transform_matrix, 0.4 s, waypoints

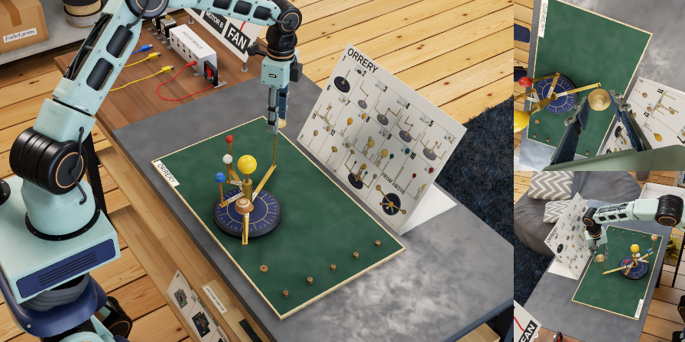R 603 66 169, -6 -5 -100, 83 56 -8, 43. Base. Camera -186 -1033 1242, 41 61 -68, 84 -55 1
matrix: -0.561 0.826 -0.058 0.603 0.828 0.559 -0.049 0.066 -0.008 -0.076 -0.997 0.169; gripper: 0.043
base: 0.000 0.000 0.000

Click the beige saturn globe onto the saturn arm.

matrix: -0.560 0.827 -0.058 0.599 0.829 0.558 -0.045 0.064 -0.005 -0.073 -0.997 0.173; gripper: 0.033
